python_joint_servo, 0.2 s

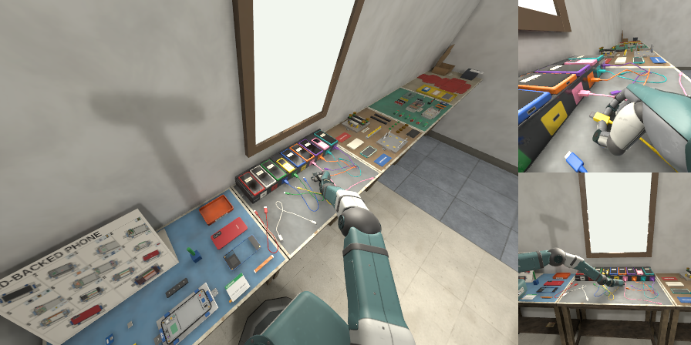R joints -40 82 53 -13 59, 659 545 8, 5 72 -69, 100 -6 1, 4, tips 18 34 106, 18 60 108, 6 45 63. Torso joints 698. Base. Head 52 50. Camera -13 234 825, 40 51 -77, 79 -62 0
arm.servo_j([-0.693, 1.439, 0.930, -0.220, 1.033])
arm.gripper.move(0.004)
arm.move_thumb(0.018, 0.034, 0.106)
arm.move_index(0.018, 0.060, 0.108)
arm.move_middle(0.006, 0.045, 0.063)
torso.move(0.698)
base.move(0.000, 0.000, 0.000)
head.move(0.908, 0.873)

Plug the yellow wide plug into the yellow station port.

arm.servo_j([-0.706, 1.410, 0.943, -0.189, 1.008])
arm.gripper.move(0.000)
arm.move_thumb(0.020, 0.053, 0.095)
arm.move_index(0.022, 0.042, 0.097)
arm.move_middle(0.006, 0.044, 0.063)
